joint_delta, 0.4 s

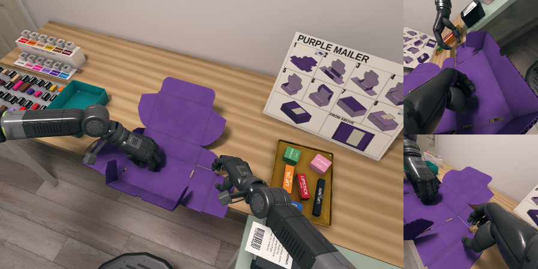R joints 62 63 -93 101 96 -12 -1, 458 -198 54, 2 43 -90, 87 43 23, 37, tips 15 21 124, 21 73 125, 4 73 125, -12 73 121, -28 76 109. L joints 59 34 -83 90 84 -46 -34, 434 37 16, 1 -2 -100, -15 99 -2, 12, tips 16 -37 122, 21 -63 124, 4 -65 124, -12 -68 122, -28 -70 109. Torso joints 336. Base. Camera 132 -253 754, 54 18 -83, 34 -94 2

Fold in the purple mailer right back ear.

R430426648304750313204502t500499500i500501500m500500500r500501500l500499500 L491499493489495502494513t499510502i500496501m500498501l500500500 B500500500
